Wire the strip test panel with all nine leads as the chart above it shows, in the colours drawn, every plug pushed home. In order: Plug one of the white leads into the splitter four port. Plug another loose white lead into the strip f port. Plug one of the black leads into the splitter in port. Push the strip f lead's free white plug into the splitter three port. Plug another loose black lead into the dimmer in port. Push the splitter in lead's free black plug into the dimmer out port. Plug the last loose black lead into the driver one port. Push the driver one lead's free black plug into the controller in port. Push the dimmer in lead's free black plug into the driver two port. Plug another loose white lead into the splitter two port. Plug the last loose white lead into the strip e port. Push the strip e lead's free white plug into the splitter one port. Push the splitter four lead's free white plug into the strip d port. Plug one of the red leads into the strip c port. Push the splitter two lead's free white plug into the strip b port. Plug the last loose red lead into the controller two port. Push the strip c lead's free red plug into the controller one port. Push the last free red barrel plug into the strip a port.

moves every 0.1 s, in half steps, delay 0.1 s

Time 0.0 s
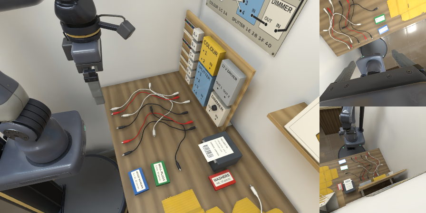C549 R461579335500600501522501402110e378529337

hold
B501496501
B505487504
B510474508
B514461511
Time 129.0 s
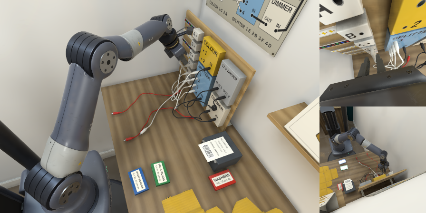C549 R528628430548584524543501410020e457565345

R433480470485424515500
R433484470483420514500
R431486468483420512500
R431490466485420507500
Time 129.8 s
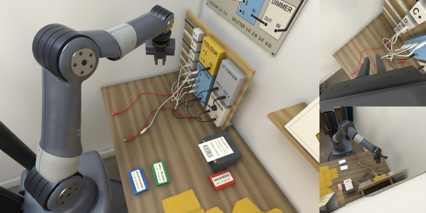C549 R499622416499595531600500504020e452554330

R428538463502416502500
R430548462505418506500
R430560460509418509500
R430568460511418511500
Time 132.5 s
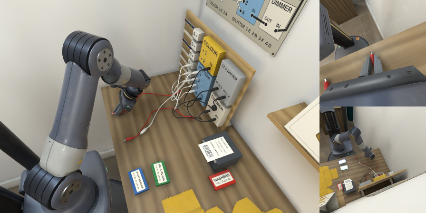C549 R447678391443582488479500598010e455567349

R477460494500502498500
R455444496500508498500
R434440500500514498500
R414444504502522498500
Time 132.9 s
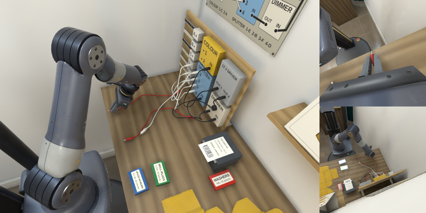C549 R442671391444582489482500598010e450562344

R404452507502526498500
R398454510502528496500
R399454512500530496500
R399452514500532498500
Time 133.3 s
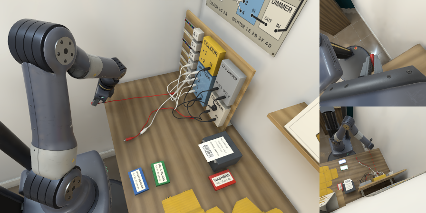C549 R419659393446584501503500600010e434551331

R403452513500532498500
R405446515500538496500
R409438519500546496500
R424428521500556498500
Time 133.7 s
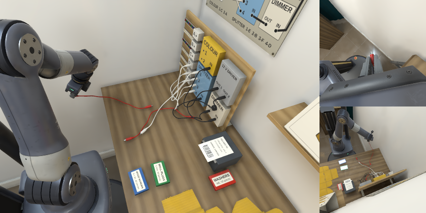C549 R400649396450586513525501597010e427547322

R444420525500566500500
R477416528500576500500
R511418529500580500500
R551428531500582500500
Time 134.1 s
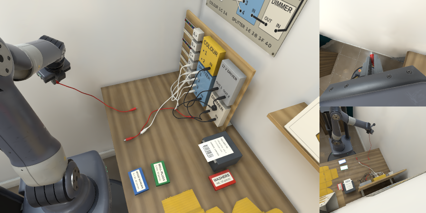C549 R388633401463587533567500574010e424544308

R583442530502580502500
R605456528502574502500
R615472523502566500500
R621482523502560500500
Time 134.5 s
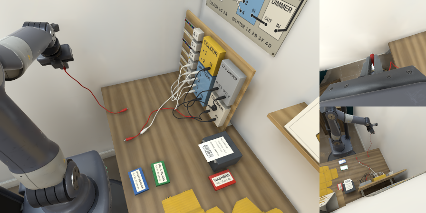C549 R404620408487586549597500525010e425543300

R619490521502554500500
R618494519500550500500
R620496519500548498500
R620502517502544498500
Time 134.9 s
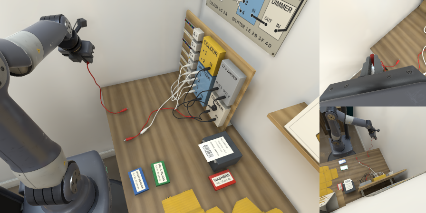C549 R429617413507586551599501484010e426543302

R620504515502544500500
R620506515502542500500
R620506515500540498500
R618506513500540498500
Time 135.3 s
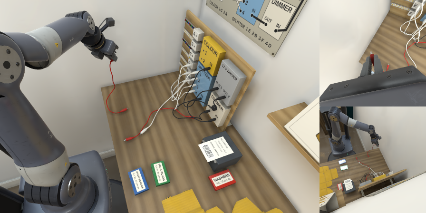C549 R454617417524585547589501454010e429544310

R618508513502540498500
R616508513502538498500
R616506513502538498500
R616506513500538498500
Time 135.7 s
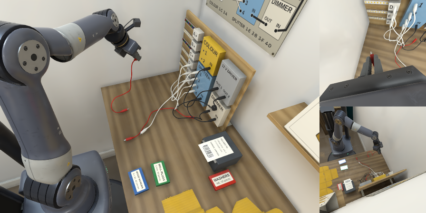C549 R480619421537584539571500430010e434547321

R616506513500538498500
R614506513502536498500
R612508513502534498500
R610510518502530498500
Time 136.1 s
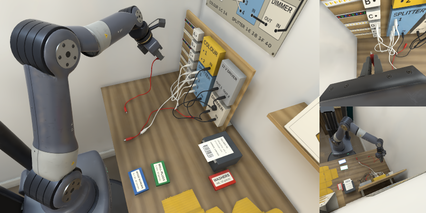C549 R504620425547584527549500413010e444554333

R602512520500522498500
R580510517500512498500
R555510513
R527504506502502498500
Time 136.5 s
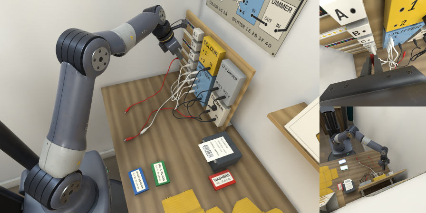C549 R526623429552584518534500406010e455564345

R508500501
R500496498500500500500
hold
R500498498
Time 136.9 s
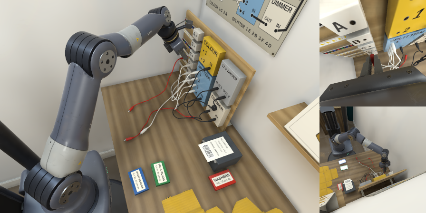C549 R530623431553583518533500406010e457567347

hold
hold
hold
hold
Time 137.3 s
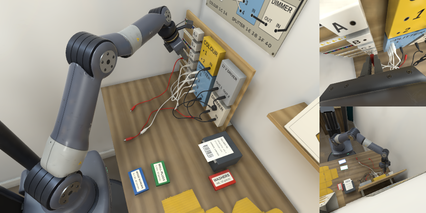C549 R530623431552583518533500406010e457567347

R504498500502500500500
R512498503
R514498503502500500500
R514498503
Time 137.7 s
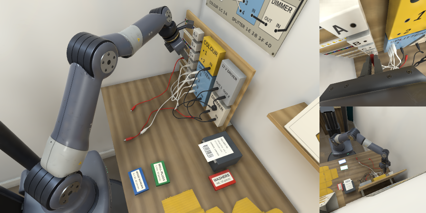C549 R531623431552583519533500406010e458568348

R514496501
R512496501
R512498503
R516498502
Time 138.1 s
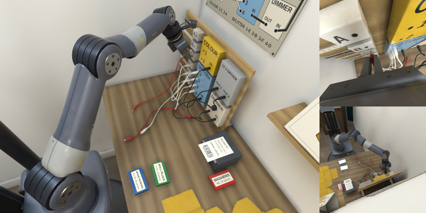C549 R534623432552583519533501406010e460570349

R518500504
R523502506
R518504504
R514504503
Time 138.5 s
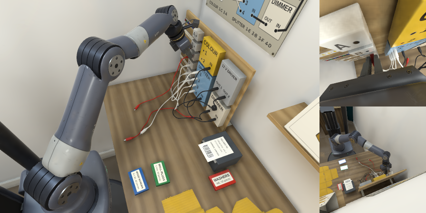C549 R536623433551584518533501406010e462572351

R504500500
R494496497
R493496495
R493496495
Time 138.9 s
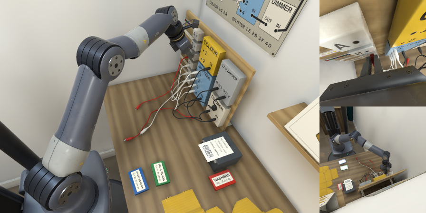C549 R536623433552583519533501406010e461571350

hold
hold
R495496494500500500510
hold
hold
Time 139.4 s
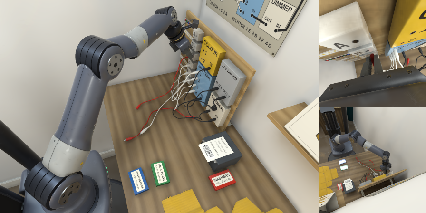C549 R536623433553583519533501406011e461570350

hold
R492490497
R481472492
R468458481498488504500
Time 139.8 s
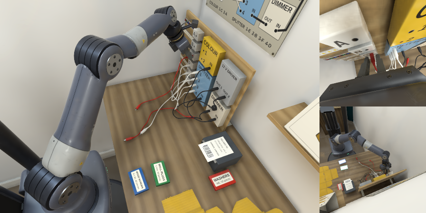C549 R535622432552583519533501406020e460570349

R455454468497468508500
R448460457493450513500
R447476451489436515500
R449488447485426515500
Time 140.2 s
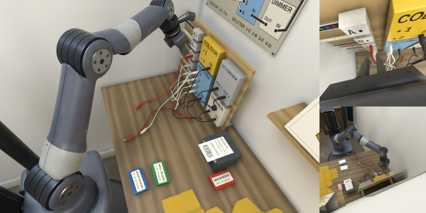C549 R526614427543586527552501415020e455561340

R451492446483424516500
R451492446481422514500
R451494446481422510500
R451500444480420506500
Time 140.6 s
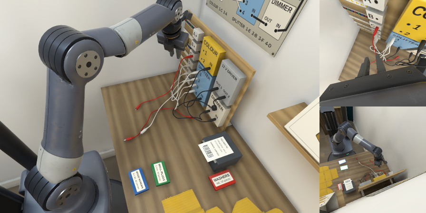C549 R515612416516593533590500456020e454555330

R451504444482420504500
R455512444484420500500
R456520444486420497500
R458526444488420497500
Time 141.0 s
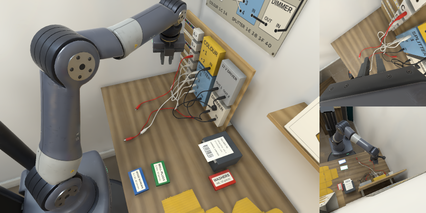C549 R505613404497597525599500514020e453553325

R460534443490420497500
R465542445494420497500
R467550445496420496500
R471558445498420498500
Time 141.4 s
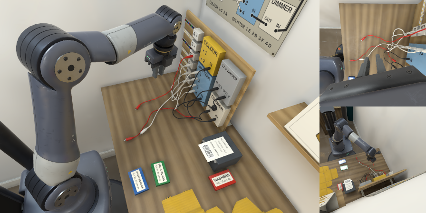C549 R497621392488598513574500567020e450550322

R473566446500420502500
R475572446500420504500
R477576446500420504500
R477578448500420504500
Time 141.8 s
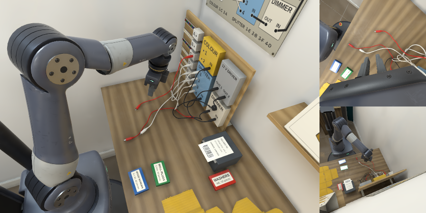C549 R491635381482598504523500597020e449549319

R479580448500420504500
R479586448500424504500
R480590454498434504500
R483580465498452502500
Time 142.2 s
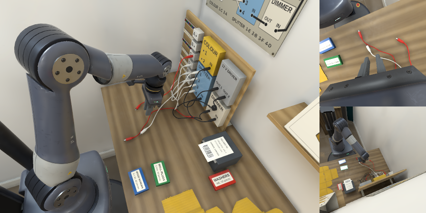C549 R486653370480598493466500594020e451551321

R488558479500474500500
R493534489
R496514496500498500500
hold
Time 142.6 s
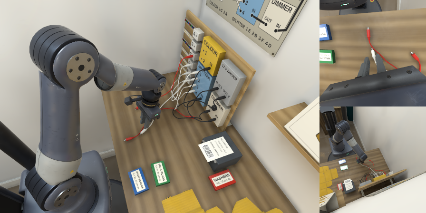C549 R484667365482598488445500584020e454553326

R500500498
hold
hold
hold
R498510498
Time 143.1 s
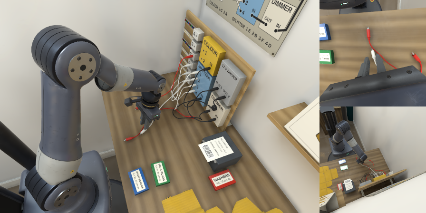C549 R484667365482598488445500583020e454553326

R496524496502500500500
R495534494
R497534494502502498500
R498528498
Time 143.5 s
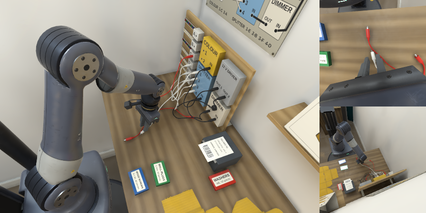C549 R483672365482598488445500583020e455554327

R498520498
R500510498
R500504498
hold
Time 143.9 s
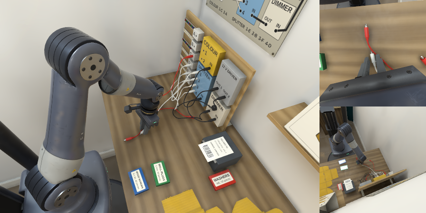C549 R483677364482598489446500584020e457556329

hold
hold
R500498498500500500480
hold
hold
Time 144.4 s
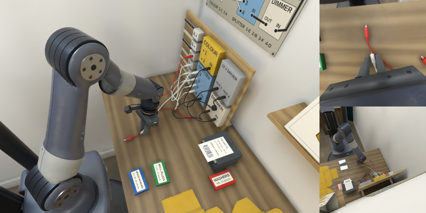C549 R483677364482598489446500584016e457556329

hold
R502488502
R508470503
R513450509500504500500
